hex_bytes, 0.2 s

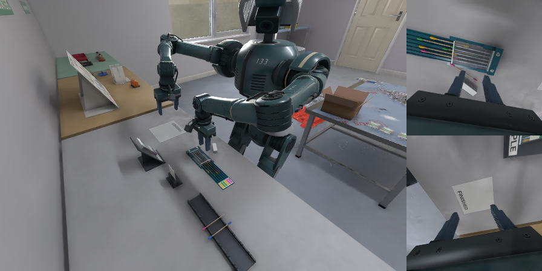R -185 403 786, -15 96 22, -83 0 -56, 72. L -14 509 635, 0 100 1, -56 -1 83, 41. Base. Camera 558, -2 58 81, 100 4 0

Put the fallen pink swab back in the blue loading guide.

8008008008008008005777B28208197FE8034D5A8A800800800
